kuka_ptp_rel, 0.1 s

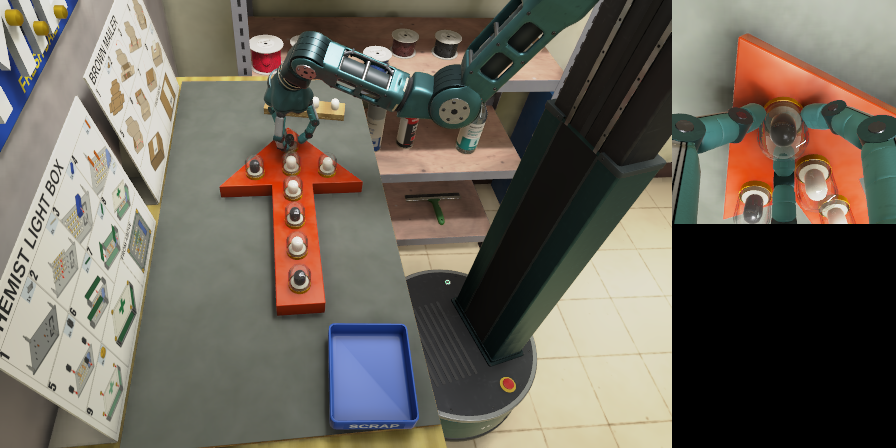R joints 29 19 87 -25 -75 -140, 461 -261 69, 0 0 -100, -36 93 0, 33, tips 0 -25 152, 21 12 152, -21 12 152. Torso joints 816. Base. Camera 678 545 751, -26 -60 -76, -94 33 6

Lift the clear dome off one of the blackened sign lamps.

PTP_REL {A1 -0.05, A2 0.06, A3 0.37, A4 0.01, A5 -0.40, A6 -0.15}
GRIP(17.6)
